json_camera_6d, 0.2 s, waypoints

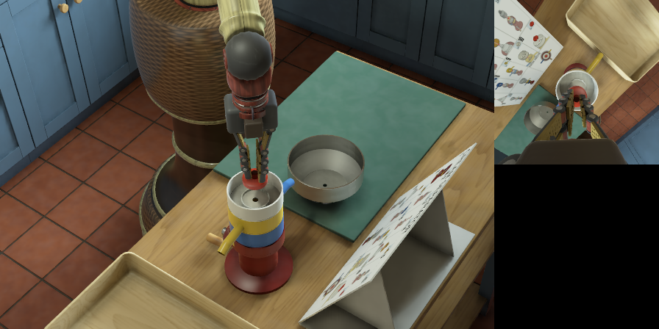R 14 8 1591, 4 69 72, -99 11 -5, 12. Camera 1444, -4 -70 -71
{"arm": {"position": [0.014, 0.008, 1.591], "rotation": [0.116, 0.714, -0.691, -0.992, 0.113, -0.049], "gripper": 0.012}}

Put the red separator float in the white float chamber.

{"arm": {"position": [0.014, 0.014, 1.590], "rotation": [0.115, 0.706, -0.698, -0.992, 0.113, -0.050], "gripper": 0.009}}
